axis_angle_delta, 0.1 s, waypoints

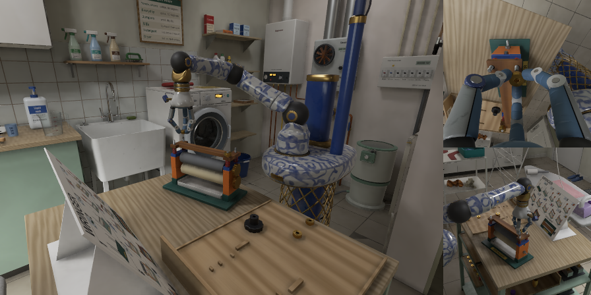R 483 -241 225, 0 -1 -100, -96 29 0, 19, tips 0 -18 146, 15 8 146, -15 8 146. Base. Camera 1005 517 444, -66 -69 -30, -72 69 1

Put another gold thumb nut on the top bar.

position: 0.1 0.0 0.0; rotation: -0.27 -0.18 -0.95 0.6; gripper: 0.5; thumb: 0.0 0.9 -0.4; index: -0.7 -0.6 -0.3; middle: 0.6 -0.6 -0.3
base: 0.0 0.0 0.0
